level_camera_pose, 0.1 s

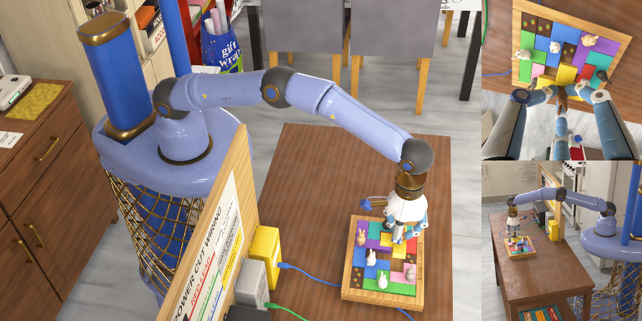R 265 1002 785, -2 100 0, 49 1 87, 13, tips 0 -14 145, 13 7 145, -13 7 145. Base. Camera 1122, -8 68 73, 99 11 0
R566751446498600500549501587013t500500500i500500500m500500500 B500500500

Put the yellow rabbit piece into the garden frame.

R566756446499600500549501587027t500528481i465478469m534481470
